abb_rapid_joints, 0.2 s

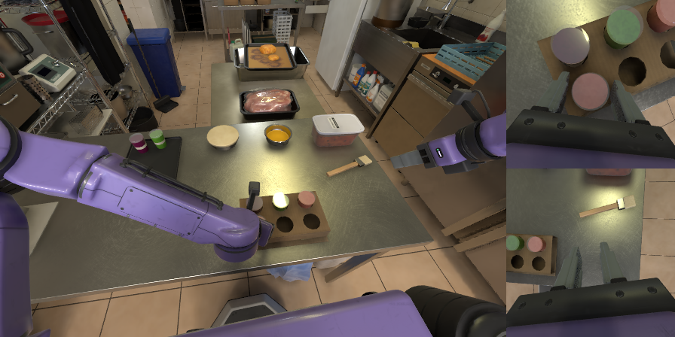R joints 110 114 102 133 66 106 -23, 367 -420 233, 49 9 -86, 17 -98 0, 30. L joints 120 11 65 132 49 65 79, 340 -64 63, 41 -28 -86, -56 -83 0, 64. Torso joints 744. Base. Head -10 51. Camera 125 -13 575, 62 -10 -77, -17 -99 0
T_ROB_R: MoveAbsJ [109.6,114.3,102.0,133.4,66.2,105.9,-22.8], vmax, fine, tool0;
T_ROB_R: g_MoveTo 30.2;
T_ROB_L: MoveAbsJ [120.5,10.9,65.4,131.6,49.3,65.0,78.6], vmax, fine, tool0;
T_ROB_L: g_MoveTo 64.5;
Set_torso [744.3];
Set_base [0.0,0.0,0.0];
Set_head [-9.6,50.8];

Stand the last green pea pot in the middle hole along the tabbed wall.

T_ROB_L: MoveAbsJ [120.7,11.2,65.6,131.6,49.8,65.0,78.3], vmax, fine, tool0;
